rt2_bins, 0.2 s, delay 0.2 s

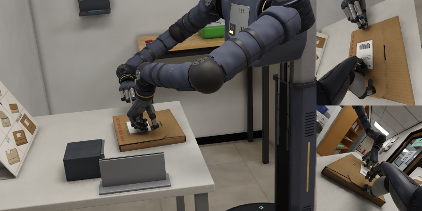R 435 -247 47, 9 57 -81, 12 80 58, 13, tips 15 33 124, 24 61 125, 7 61 125, -10 40 66, -21 39 60. L 447 -40 31, -13 31 -94, -37 86 34, 13, tips 17 -27 106, 17 -67 108, 6 -43 74, -10 -40 66, -22 -39 59. Camera 813 1283 616, -27 -90 -34, -94 32 -9

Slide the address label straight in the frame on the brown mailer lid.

0 128 128 128 128 128 128 169 128 128 128 128 128 128 128 128 128 128 128 128 128 128 128 124 111 128 128 128 128 220 128 128 128 128 128 128 128 128 128 128 128 128 128 128 128
